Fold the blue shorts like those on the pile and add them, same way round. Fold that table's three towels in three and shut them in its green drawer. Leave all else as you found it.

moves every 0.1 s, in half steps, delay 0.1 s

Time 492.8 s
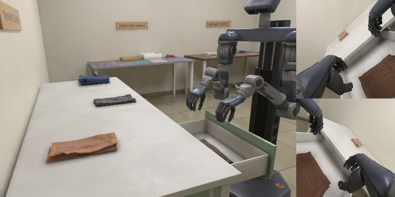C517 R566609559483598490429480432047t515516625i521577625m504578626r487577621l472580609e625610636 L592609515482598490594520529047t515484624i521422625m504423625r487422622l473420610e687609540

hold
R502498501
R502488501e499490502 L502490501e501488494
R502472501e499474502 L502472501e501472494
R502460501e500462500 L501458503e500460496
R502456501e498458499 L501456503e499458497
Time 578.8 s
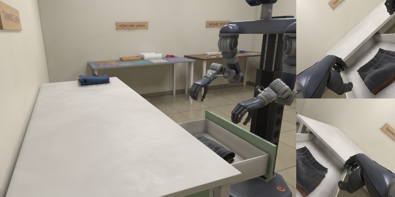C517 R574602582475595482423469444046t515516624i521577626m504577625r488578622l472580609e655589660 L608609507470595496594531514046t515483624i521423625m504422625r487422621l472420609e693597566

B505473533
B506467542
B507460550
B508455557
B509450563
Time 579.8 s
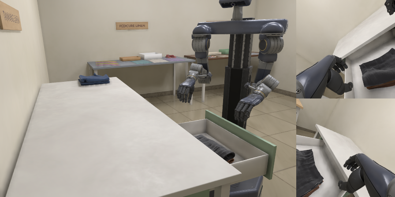C517 R551602571485595473454469417046t515516624i521577626m504577625r488578622l472580609e589589676 L614609517474595483579531552046t515483624i521423625m504422625r487422621l472420609e664597608

B513437579
B512438578
B512441576
B511444572
B510447566
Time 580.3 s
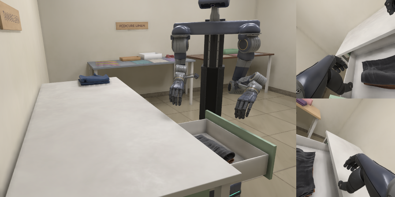C517 R539602558494595470480469407046t515516624i521577626m504577625r488578622l472580609e546589669 L615609525481595476560531573046t515483624i521423625m504422625r487422621l472420609e637597627

B509452560
B508457554
B506463547
B504470538
B503478528
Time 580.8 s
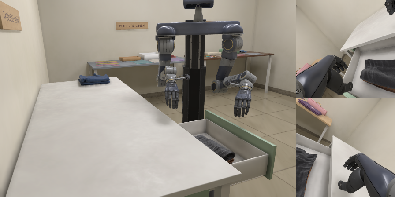C517 R533602547501595470500470405046t515516624i521577626m504577625r488578622l472580609e518589659 L614609531486595473544531585046t515483624i521423625m504422625r487422621l472420609e616597635

B502485519
B501492510
hold
hold
hold
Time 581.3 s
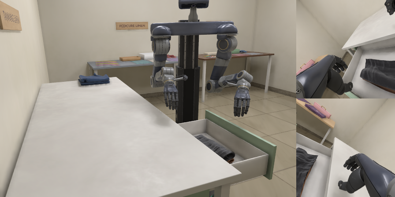C517 R532602544502595470505469405046t515516624i521577626m504577625r488578622l472580609e513589656 L614609532487595472540531587046t515483624i521423625m504422625r487422621l472420609e612597635

hold
hold
L503500506498504502500t500495500i500505500m500505500r500505500l500505500
L510500512495510505500
L520502519493516507500i500505500m500505500r500505500l500505500
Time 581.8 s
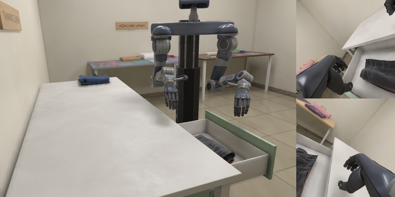C517 R532602545502595470505469405046t515516624i521577626m504577625r488578622l472580609e513589656 L614609533485595472541532585042t515481624i521425625m504425625r487425621l472423609e611596636

L524502522492522510500t500497500i500504500m500504500r500503500l500503500
L527504524490522510500t501493499i500504499m500502499
L527504524490522510500t500499500i500501500m500501500
L525506526492522510500t500494499i500503499m500502499
L527508525492524510500t501488497i500507499m500505499
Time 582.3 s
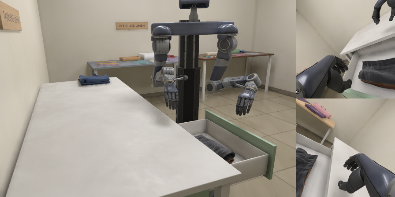C517 R532602545502595470505469405046t515516624i521577626m504577625r488578622l472580609e513589656 L621610539471590468554543573031t515475624i521430625m504429625r487429621l472427609e612597632

L527510525490524512500t500498500i500501500m500501500
L527510525490522512500t500505501i500497501m500499501
L529510527492522510500t499509502m500497501
L529512527492522510500
L529514527492522510500
